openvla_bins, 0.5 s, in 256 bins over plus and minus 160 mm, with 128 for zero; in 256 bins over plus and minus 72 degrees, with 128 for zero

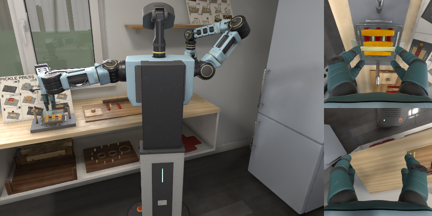R 175 -239 1470, -1 92 38, -100 3 -9, 112, tips 19 -66 131, 19 66 131, -19 66 131, -19 -66 131. L -678 -15 1404, 4 92 40, -38 -35 85, 72, tips 19 44 131, 19 -44 131, -19 -40 131, -19 39 131. Base. Camera 656, 1 -92 -38

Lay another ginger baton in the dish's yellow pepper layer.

128 128 128 128 128 128 255 128 128 128 128 128 128 128 128 128 128 128 128 128 166 143 128 128 128 129 128 128 128 128 128 128 128 128 128 128 128 128 128 128 128
